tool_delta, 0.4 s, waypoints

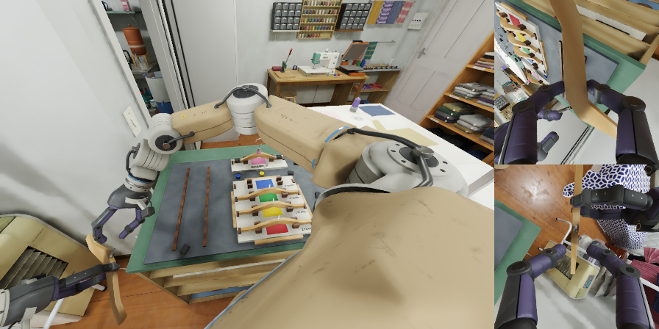R -342 426 186, -47 71 -53, -47 -71 -53, 26, tips 0 -22 146, 0 21 147. L -339 472 115, 47 71 52, -72 65 -22, 23, tips 0 19 145, 0 -20 146. Base. Head -48 43. Camera 651, 0 68 73, 100 0 0

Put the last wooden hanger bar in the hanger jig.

R499497555498501502499t500500501i500500500 L500500500500500500485t500475488i500537480 B500500500
